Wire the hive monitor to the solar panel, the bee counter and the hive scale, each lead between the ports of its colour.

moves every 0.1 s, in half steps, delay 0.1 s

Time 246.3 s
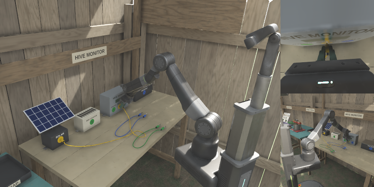C524 R470702635460588527556500583012e536589565

hold
R487498509
hold
R489498507
R496498504
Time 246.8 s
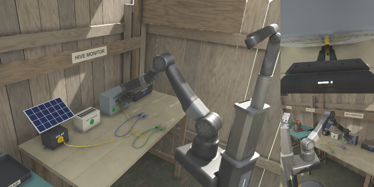C524 R469702636460588527556500583012e536590565

R502498498
R504498498
hold
hold
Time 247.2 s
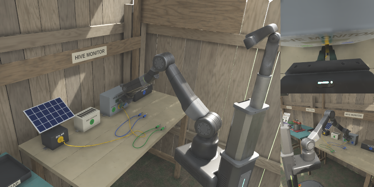C524 R469702636459587528556500583012e536589565

R502498498500500500522
hold
hold
hold
R502498498
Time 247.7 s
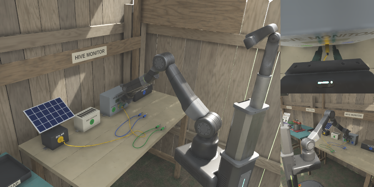C524 R469702636459587528556500583034e536589565

hold
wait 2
R509484495
R519466488
R535444478500508502500
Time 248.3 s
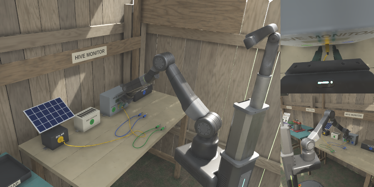C524 R470700635459587528556500583034e538586563

R548432469500518500500
R554438464500530500500
R554458464500540500500
R552478464500544500500
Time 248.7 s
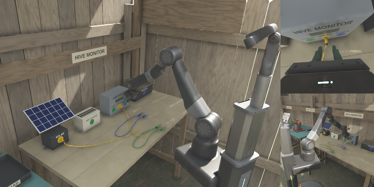C524 R479688629463587533567500575034e546577556

R553488462500546500500
R555498458500546500500
R559504454500548500500
R564508451500552500500
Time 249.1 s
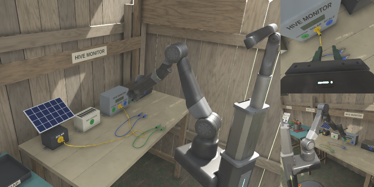C524 R491685621476587544588500548034e550571548

R570510447500558500500
R575510442500562500500
R579510438500564500500
R580512436500564500500
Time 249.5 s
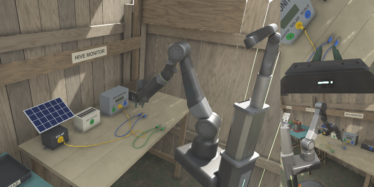C524 R508688608500587550600500502034e553567540

R580514434500566500500
R578520432500566500500
R576528434500562500500
R569536439498550500500
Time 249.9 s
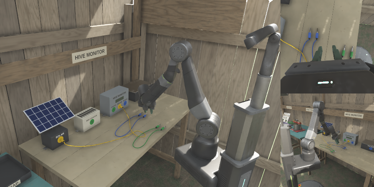C524 R523691595520586546592500460034e553566536

R558538448498534500500
R540530464500518500500
R525520479
R513510491
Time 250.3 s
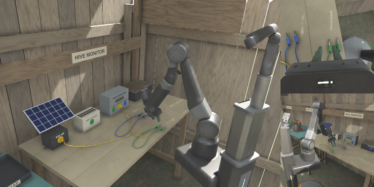C524 R535698584532586539577500437034e550568535

R504504498
hold
hold
hold
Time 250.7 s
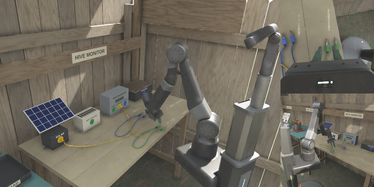C524 R536700583532586539577500436034e549568535

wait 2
R502512500
R502526500500498502500
R502540502498496500500
R500546502
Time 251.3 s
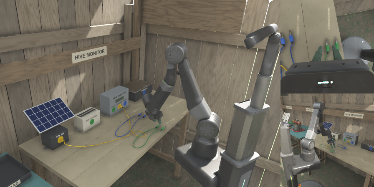C524 R536703583532587539577500437034e547569536

R500536502500498500500
R502522500
hold
hold
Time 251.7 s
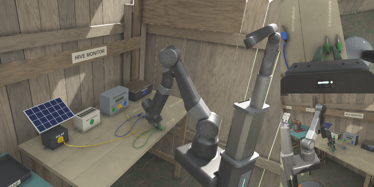C524 R536711584531587539579500438034e540574540

hold
R502500500500500502466
hold
R502500500500500500500
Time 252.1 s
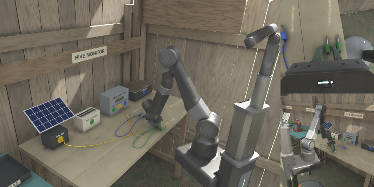C524 R536711584531587539579500438034e540575540

R502498498
hold
hold
R502500500
hold
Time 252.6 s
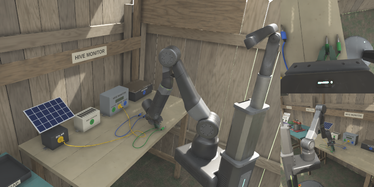C524 R536711584531587539579500438013e540575540

hold
hold
R498480498
R490456497500498500500
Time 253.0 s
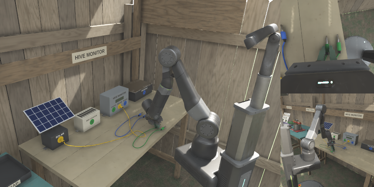C524 R536711584531587539579500438013e540575540

R469430492500490500500
R441414487500478500500
R414430480500460500500
R392458476500442500500
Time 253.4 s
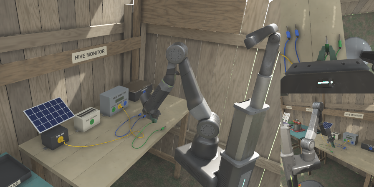C524 R526695582525587542586500449013e551566530

R382480473500434500500
R378490472500434500500
R376494472500434502500
R379496470500432502500
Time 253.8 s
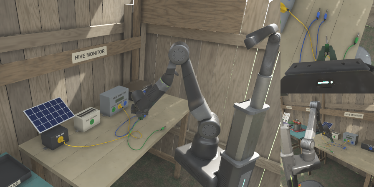C524 R500691575503587550600499495013e547567525

R379498468500432502500
R379496466500432502500
R379498468498432502500
R381500471498434502500
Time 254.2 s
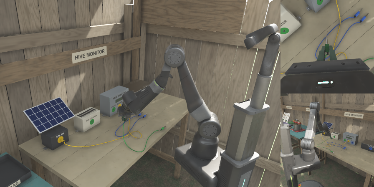C524 R473690568478587545589499545013e541571523

R384514479500436502500
R388528490500442502500
R405540507500460502500
R426546518500478500500
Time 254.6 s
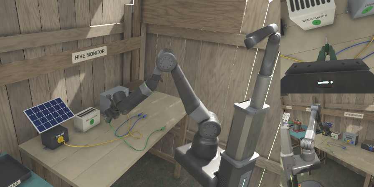C524 R450693564462587532564500577013e533577524

R454538519
R478524516
R493510507500500502500
hold
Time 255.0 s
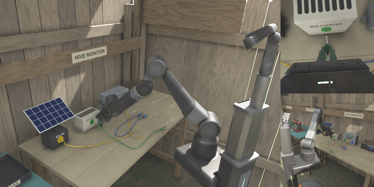C524 R438702567459587528556500583013e523586527

hold
hold
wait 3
R495496506
R489494513
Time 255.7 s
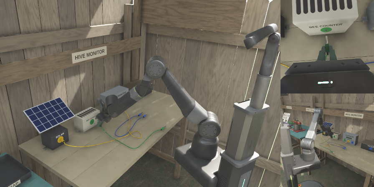C524 R438702568459587528556500583013e522586528

R482496516
R480498516
R478498516
R478496518
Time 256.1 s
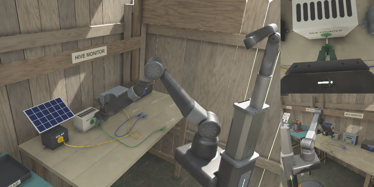C524 R433702571459587528556500583013e520589529

R476498517
R476498519
R478498518
R474496519
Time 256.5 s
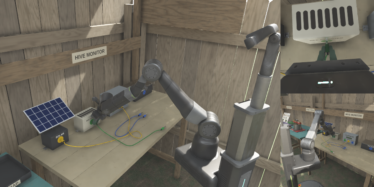C524 R430702573460588527556500583013e518592530

hold
R487498511
hold
hold
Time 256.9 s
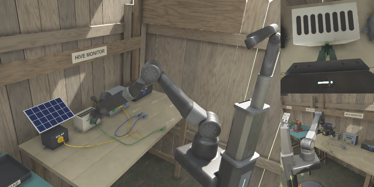C524 R428702575460588527556500583013e517593531

R498498504
R504498498
R504498496
hold
hold
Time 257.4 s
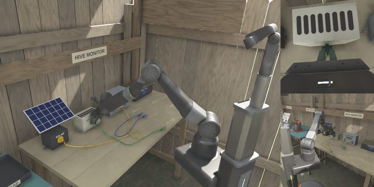C524 R428702575459587528556500583013e517592531

R504498498500500502521
hold
R504498498502500500500
hold
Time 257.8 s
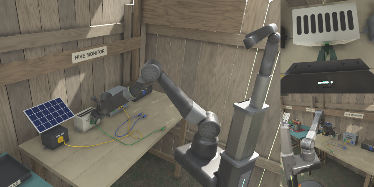C524 R428702575459587528556500583025e518592531

hold
hold
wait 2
R511482493
R521464488
